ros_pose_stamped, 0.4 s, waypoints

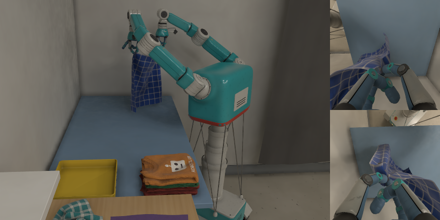R 464 19 425, 0 0 -100, 5 100 0, 0, tips 0 -3 120, -17 0 79, 0 9 123, -98 0 106. L 484 262 423, 0 0 -100, 6 100 0, 0, tips 0 3 119, -17 0 79, 0 -9 123, -98 0 106. Base. Camera -705 1567 786, 54 -75 -38, -80 -60 4
right_pose: {position: {x: 0.4643, y: 0.0192, z: 0.4247}, orientation: {x: 0.027, y: 1.000, z: 0.000, w: 0.002}}
right_gripper: {position: 0.0000}
right_thumb: {thumb_x: 0.0000, thumb_y: -0.0033, thumb_z: 0.1200}
right_index: {index_x: -0.0173, index_y: 0.0000, index_z: 0.0789}
right_middle: {middle_x: 0.0000, middle_y: 0.0093, middle_z: 0.1226}
right_ring: {ring_x: -0.0981, ring_y: 0.0000, ring_z: 0.1064}
left_pose: {position: {x: 0.4841, y: 0.2624, z: 0.4231}, orientation: {x: -0.030, y: -1.000, z: 0.000, w: 0.002}}
left_gripper: {position: 0.0000}
left_thumb: {thumb_x: 0.0000, thumb_y: 0.0026, thumb_z: 0.1194}
left_index: {index_x: -0.0171, index_y: 0.0000, index_z: 0.0793}
left_middle: {middle_x: 0.0000, middle_y: -0.0092, middle_z: 0.1234}
left_ring: {ring_x: -0.0981, ring_y: 0.0000, ring_z: 0.1063}
base: {forward: 0.0000, left: 0.0000, turn_left: 0.000}

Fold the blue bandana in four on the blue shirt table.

right_pose: {position: {x: 0.4641, y: 0.0190, z: 0.4245}, orientation: {x: 0.027, y: 1.000, z: 0.000, w: 0.002}}
right_gripper: {position: 0.0002}
right_thumb: {thumb_x: 0.0000, thumb_y: 0.0001, thumb_z: 0.1180}
right_index: {index_x: -0.0173, index_y: 0.0000, index_z: 0.0795}
right_middle: {middle_x: 0.0000, middle_y: 0.0008, middle_z: 0.1182}
right_ring: {ring_x: -0.0978, ring_y: 0.0000, ring_z: 0.1064}
left_pose: {position: {x: 0.4841, y: 0.2624, z: 0.4231}, orientation: {x: -0.031, y: -1.000, z: 0.000, w: 0.002}}
left_thumb: {thumb_x: 0.0000, thumb_y: 0.0003, thumb_z: 0.1183}
left_index: {index_x: -0.0173, index_y: 0.0000, index_z: 0.0795}
left_middle: {middle_x: 0.0000, middle_y: -0.0014, middle_z: 0.1191}
left_ring: {ring_x: -0.0983, ring_y: 0.0000, ring_z: 0.1061}
base: {forward: 0.0003, left: 0.0000, turn_left: -0.001}
